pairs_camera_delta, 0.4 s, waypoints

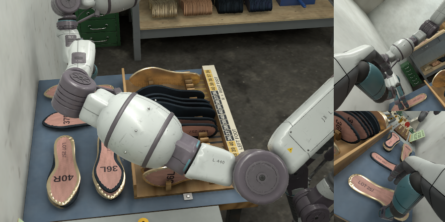R -290 -98 1556, -7 77 64, 17 64 -75, 80, tips 21 7 154, 30 108 155, 6 108 155. L -215 -120 1302, -8 15 99, 9 99 -14, 36, tips 21 -30 153, 30 -86 154, 6 -86 154. Base. Camera 993, 1 -75 -66

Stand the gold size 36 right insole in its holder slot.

R: position x=+0 y=+18 z=+11 rotation rx=+0.5 ry=+0.3 rz=-0.3 grip=-7 thumb thumb_x=+0 thumb_y=+4 thumb_z=+0 index index_x=+0 index_y=-3 index_z=+0 middle middle_x=+0 middle_y=-5 middle_z=+0 | L: position x=+0 y=+0 z=+0 grip=+1 thumb thumb_x=+0 thumb_y=+0 thumb_z=+0 index index_x=+0 index_y=+0 index_z=+0 middle middle_x=+0 middle_y=+0 middle_z=+0 | base forward=+0 left=+0 turn_left=+0.0
